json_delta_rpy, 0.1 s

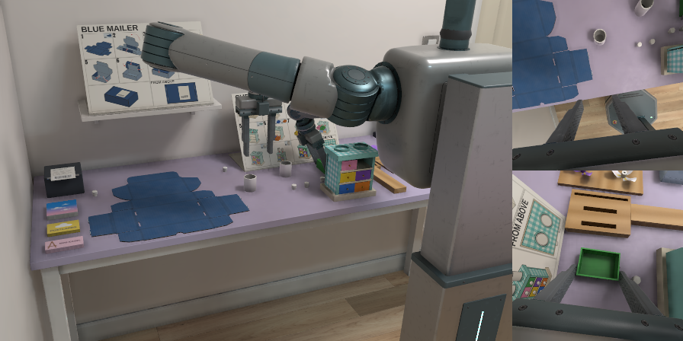R 717 -34 23, 0 -43 -90, -100 1 0, 91. L 462 315 216, 0 0 -100, 0 -100 0, 63. Base. Camera -884 783 762, 87 -30 -39, -32 -95 1

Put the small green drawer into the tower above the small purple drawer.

{"right": {"position": {"x": -0.3, "y": 4.1, "z": 10.0}}, "left": {"position": {"x": 8.4, "y": -14.0, "z": -4.5}, "rotation": {"roll": 0.0, "pitch": -0.6, "yaw": 0.0}, "grip": 0.49}}
